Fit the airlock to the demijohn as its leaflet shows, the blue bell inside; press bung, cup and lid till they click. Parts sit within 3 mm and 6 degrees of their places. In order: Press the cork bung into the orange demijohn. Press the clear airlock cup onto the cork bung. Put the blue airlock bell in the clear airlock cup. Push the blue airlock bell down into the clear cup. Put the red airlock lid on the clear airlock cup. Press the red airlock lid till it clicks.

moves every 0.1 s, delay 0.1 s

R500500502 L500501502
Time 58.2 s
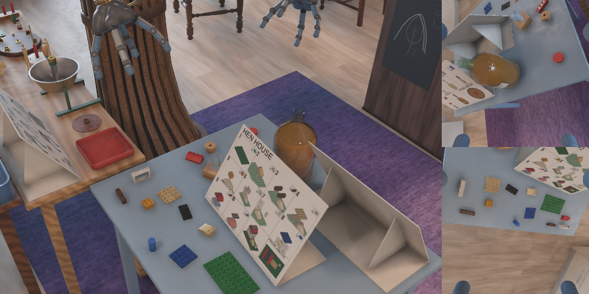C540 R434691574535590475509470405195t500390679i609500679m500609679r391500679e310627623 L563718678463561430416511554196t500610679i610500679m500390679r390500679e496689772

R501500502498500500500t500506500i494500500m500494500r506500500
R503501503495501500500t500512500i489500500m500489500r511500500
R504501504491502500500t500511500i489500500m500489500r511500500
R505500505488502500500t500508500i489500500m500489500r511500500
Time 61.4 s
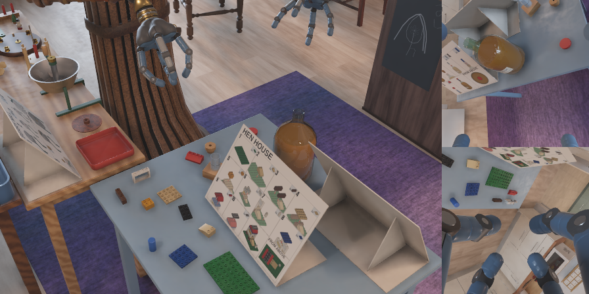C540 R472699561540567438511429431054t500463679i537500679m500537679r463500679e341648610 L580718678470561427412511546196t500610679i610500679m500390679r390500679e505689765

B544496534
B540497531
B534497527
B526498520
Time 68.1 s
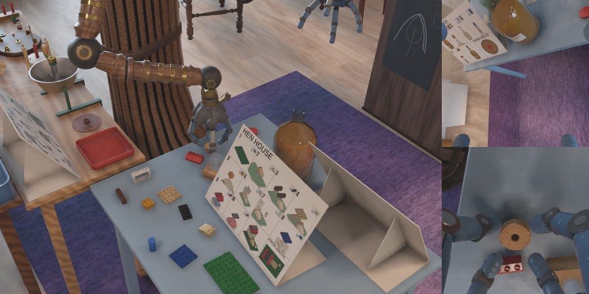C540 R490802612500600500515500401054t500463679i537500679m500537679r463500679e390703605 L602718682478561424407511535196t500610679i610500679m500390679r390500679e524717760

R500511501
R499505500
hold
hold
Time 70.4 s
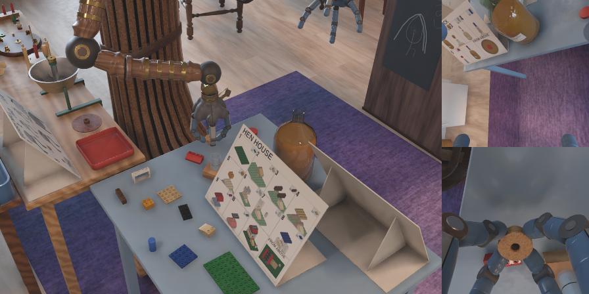C540 R490794612501600499516499401034t500473678i527499678m501526678r474501678e389701603 L602718682478561424407511535196t500610679i610500679m500390679r390500679e524717760

R519451493501497501500e518495484
R525454491500496501500
R531458488500495501500
R536462486500495500500i457502469m497459471r542497471
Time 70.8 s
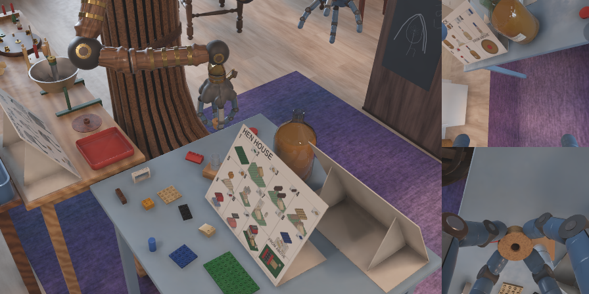C540 R500770608500600500522500402034t500473677i527499678m501526678r474501678e398699596 L602718682478561424407511535196t500610679i610500679m500390679r390500679e524717760

R540467485500495500500
R542471485500495500500e547490481
R543472485500495500500e548485479
R544471484499495499500e547482479
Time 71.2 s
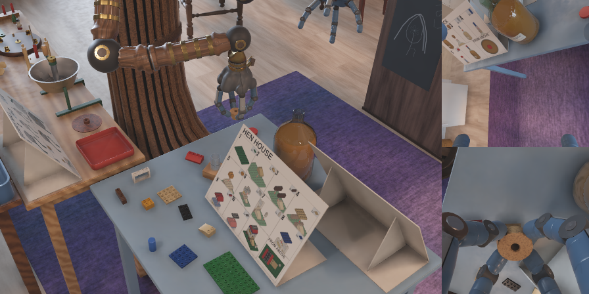C540 R515757602500600501528501404034t500473678i527500678m500526678r473500678e412697590 L602718682478561424407511535196t500610679i610500679m500390679r390500679e524717760

R543471486499495499500e546479480
R542470487500495499500e545476481
R541468488500496499500e545474483
R541467489500496499500e544473486
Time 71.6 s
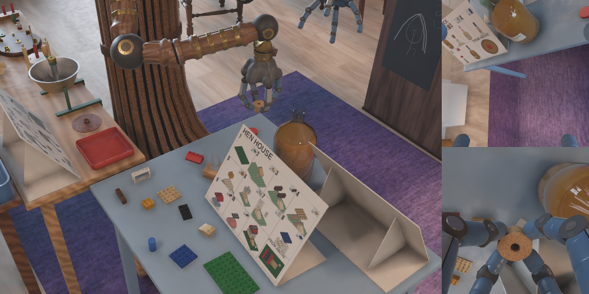C540 R534744595499600501535501406034t500473678i527500678m500526678r473500678e432688582 L602718682478561424407511535196t500610679i610500679m500390679r390500679e524717760

R540466491500496499500e543471488
R539466491500496499500e542470490
R537469490499497499500e539471492
R533475489499498499500e534473495
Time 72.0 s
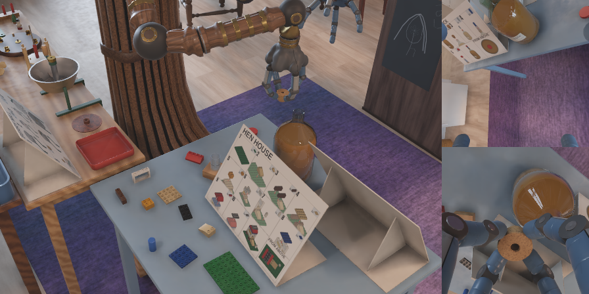C540 R553729590499600501541501409034t500473678i527500678m500526678r473500678e451676577 L602718682478561424407511535196t500610679i610500679m500390679r390500679e524717760

R523485489500498499500
R513494490
R504499494
hold
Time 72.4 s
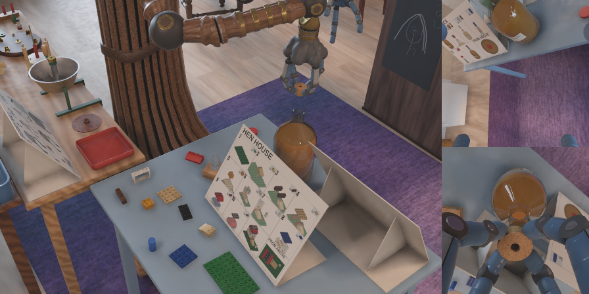C540 R564722586499600501543501410034t500473678i527500678m500526678r473500678e461668575 L602718682478561424407511535196t500610679i610500679m500390679r390500679e524717760

hold
hold
hold
hold
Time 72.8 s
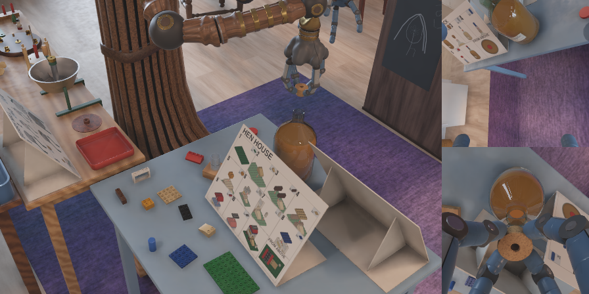C540 R564722585500600501543501410034t500473678i527500678m500526678r473500678e461668575 L602718682478561424407511535196t500610679i610500679m500390679r390500679e524717760

hold
R498501499
hold
hold
hold
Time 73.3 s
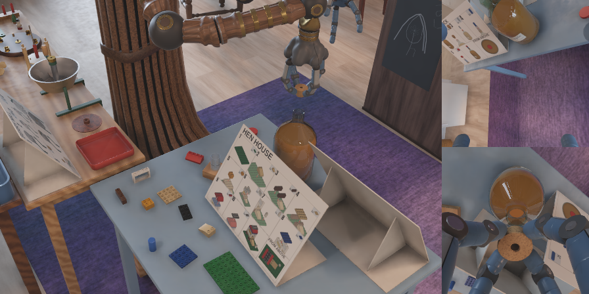C540 R564722585500600501543501410034t500473678i527500678m500526678r473500678e461668575 L602718682478561424407511535196t500610679i610500679m500390679r390500679e524717760

R499504500
R499509500
R499517499
R500524498
R500526499
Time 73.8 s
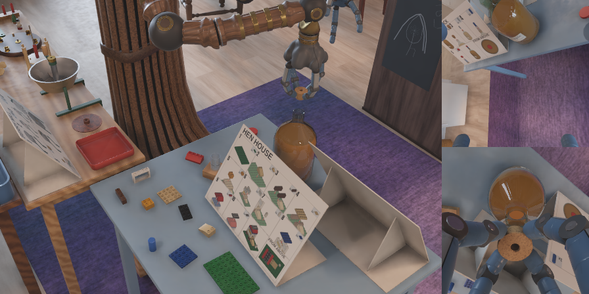C540 R564726584499600501543501410034t500473678i527500678m500526678r473500678e461669576 L602718682478561424407511535196t500610679i610500679m500390679r390500679e524717760

R499524500e500505503
R499518500e500502501
R499511500
R499505501
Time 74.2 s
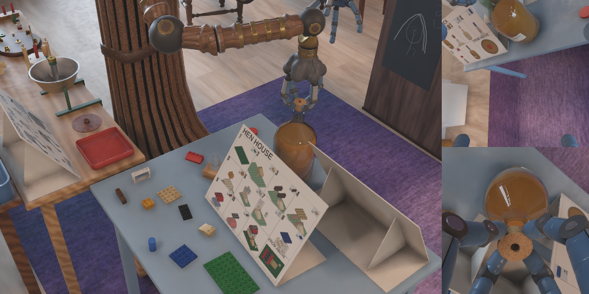C540 R564736584499600501543501410034t500473678i527500678m500526678r473500678e460673578 L602718682478561424407511535196t500610679i610500679m500390679r390500679e524717760

R498502501
hold
hold
hold
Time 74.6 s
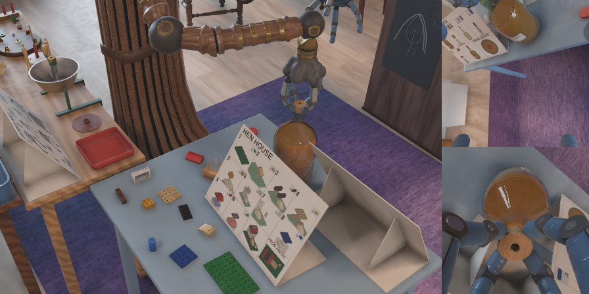C540 R564737584500600501543501410034t500473678i527500678m500526678r473500678e460673578 L602718682478561424407511535196t500610679i610500679m500390679r390500679e524717760

R499501500
R499502500
R499504500
R499505500
R499506500
R499506500
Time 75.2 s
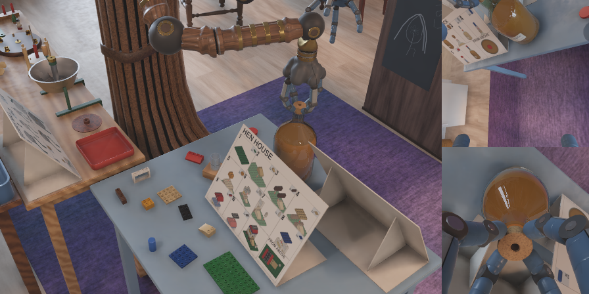C540 R564739584500600501543501410034t500473678i527500678m500526678r473500678e460674579 L602718682478561424407511535196t500610679i610500679m500390679r390500679e524717760

R499506501
R499506500
R499506500
R499506500
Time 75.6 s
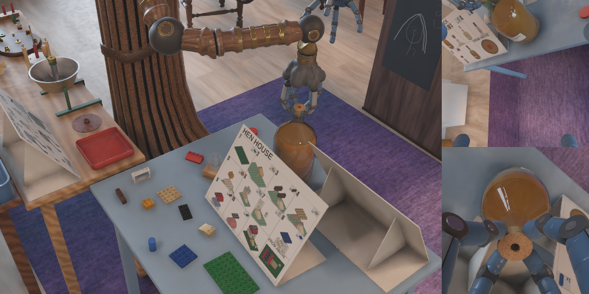C540 R564741584500600501543501410034t500473678i527500678m500526678r473500678e460675580 L602718682478561424407511535196t500610679i610500679m500390679r390500679e524717760

R499507500
R499507500m499460472r542497470
R499509500
R499511500
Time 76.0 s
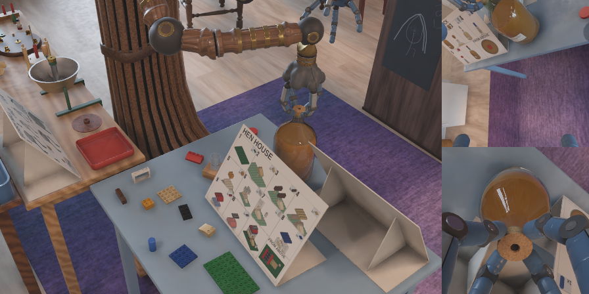C540 R564742584500600500543500410034t500473677i526500678m500526678r473500678e460675580 L602718682478561424407511535196t500610679i610500679m500390679r390500679e524717760

R499513500i458500470m500458470r543501470
R499515500
R499501500
hold
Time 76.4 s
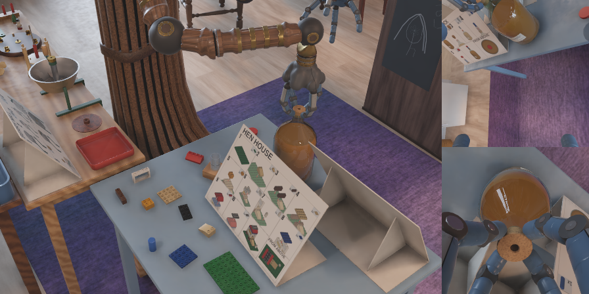C540 R564743584500600500543500410034t500472677i527499678m500526677r473500678e460675580 L601718682478561424407511535196t500610679i610500679m500390679r390500679e524717760

hold
R499502500
hold
hold
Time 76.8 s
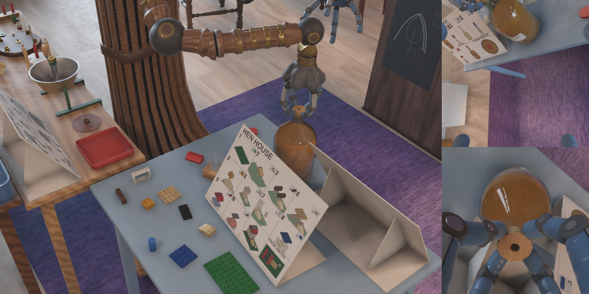C540 R564743584500600501543501410034t500472677i527499678m500526677r473500678e460676580 L602718682478561424407511535196t500610679i610500679m500390679r390500679e524717760

R499501500
R499500500
hold
hold
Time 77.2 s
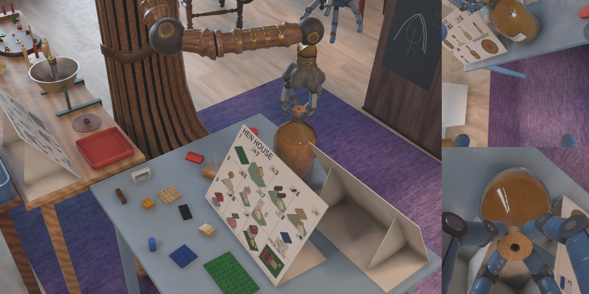C540 R564743584499600501543501410034t500472677i527499678m500526678r473500678e460676580 L602718682478561424407511535196t500610679i610500679m500390679r390500679e524717760

Rt500523487i466501479m499467479r534500479
Rt500508496i488500494m500488494r513500494
Rt500499500i500500501m500500501r500500501
Rt500499500i501500500m500501500r499500500
Rt500499499i501500499m500501499r499500499
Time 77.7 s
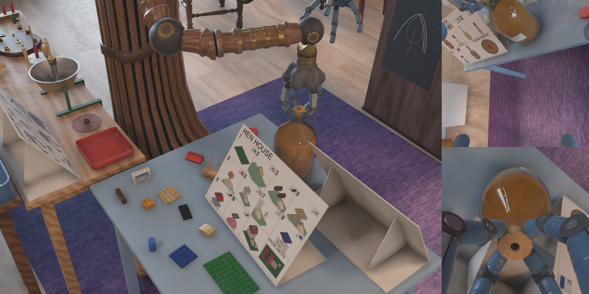C540 R564742584500600501543501410039t500469678i529499679m501528678r471500679e460675580 L602718682478561424407511535196t500610679i610500679m500390679r390500679e524717760

Rt500499499i501500499m500502499r498500499
Rt500498499i502500499m500502499r498500499
Ri502501500r498500500
R499499500t500499500m500501500
R499494500t500500501i502501501m499504501r497500501
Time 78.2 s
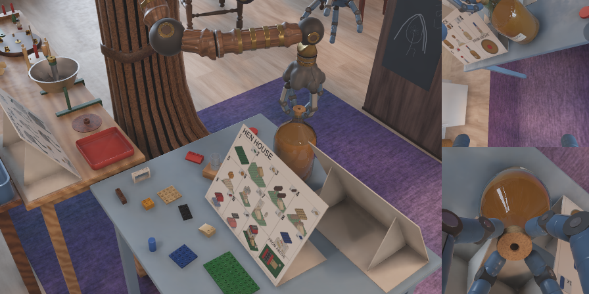C540 R564743584500600501543501410042t500467677i531499678m501529677r469500678e460676580 L602718682478561424407511535196t500610679i610500679m500390679r390500679e524717760

R499488501t500499501
R498482501500500499500t500499501i502500500
R497477501499500497500t500499501i502500500m500502501
R495472499496502492500r499500500e485496491
